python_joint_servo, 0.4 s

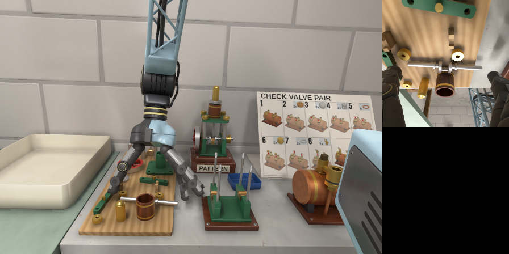R joints -65 56 -16 93 34 54 105, 390 559 52, -33 -8 -94, 24 -97 -1, 152, tips 0 -92 176, 30 125 157, 0 90 178, -30 125 157. Torso joints 646. Base. Camera -63 310 376, 91 29 -29, 32 -95 4
arm.servo_j([-1.141, 0.981, -0.285, 1.616, 0.588, 0.934, 1.828])
arm.gripper.move(0.152)
arm.move_thumb(0.000, -0.092, 0.176)
arm.move_index(0.030, 0.125, 0.157)
arm.move_middle(0.000, 0.090, 0.178)
arm.move_ring(-0.030, 0.125, 0.157)
torso.move(0.646)
base.move(0.000, 0.000, 0.000)

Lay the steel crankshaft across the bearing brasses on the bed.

arm.servo_j([-1.132, 1.007, -0.276, 1.615, 0.603, 0.909, 1.826])
arm.move_thumb(0.000, -0.092, 0.177)
